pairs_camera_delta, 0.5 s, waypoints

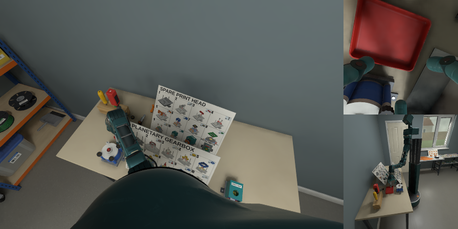R -262 109 852, 11 54 84, 85 38 -36, 78, tips 0 -48 152, 41 24 152, -41 23 152. Base. Camera 861, 0 -57 -82

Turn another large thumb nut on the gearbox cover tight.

position x=-36 y=+19 z=-13 rotation rx=-0.2 ry=+0.2 rz=+0.0 grip=+1 thumb thumb_x=+0 thumb_y=+0 thumb_z=+0 index index_x=+0 index_y=+0 index_z=+0 middle middle_x=-1 middle_y=+1 middle_z=+0 | base forward=+0 left=+0 turn_left=+0.0
